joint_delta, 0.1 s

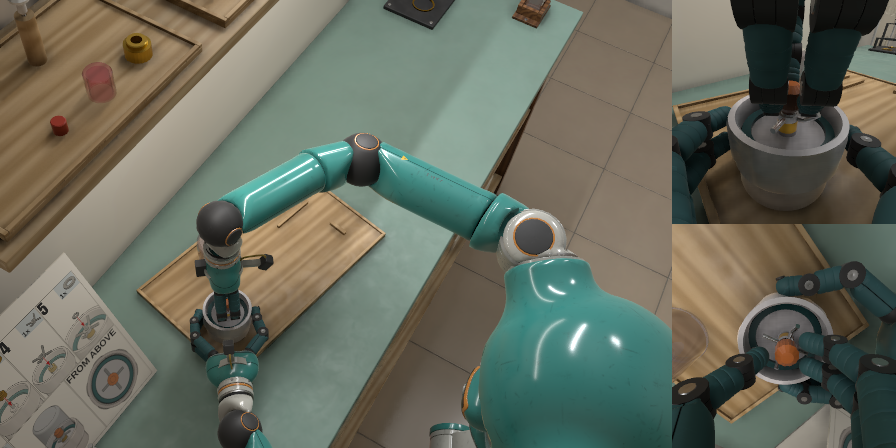R joints 107 56 -60 80 89 -99 -56, 595 -175 94, -2 2 -100, -26 97 3, 24, tips 0 -21 146, 12 20 147, -12 20 147. L joints 80 31 -53 80 -65 21 -149, 594 -164 52, 24 -96 -16, -97 -25 1, 84, tips 0 54 145, 12 -48 147, -12 -48 147. Torso joints 359. Base. Camera 460 494 1321, -3 -57 -82, -99 -7 9

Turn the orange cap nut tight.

R498495506496494495214499t500499500i500500500m500499500 L500499501499500501500485t500471498i500521498m500523498 B500500500
